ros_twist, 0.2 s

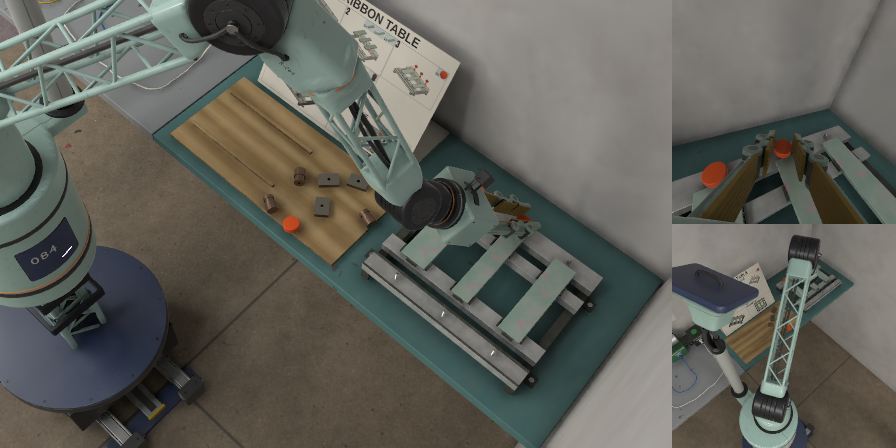R 834 653 95, 40 70 -59, 87 -50 0, 32. Base. Camera 1019 -207 1349, -31 41 -86, 75 66 5

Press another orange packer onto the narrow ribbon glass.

twist: {linear: {x: 0.001, y: -0.002, z: -0.023}, angular: {x: 0.00, y: 0.00, z: 0.00}}
gripper: {position: 0.020}
cmd_vel: {linear: {x: 0.000, y: 0.000}, angular: {z: 0.00}}
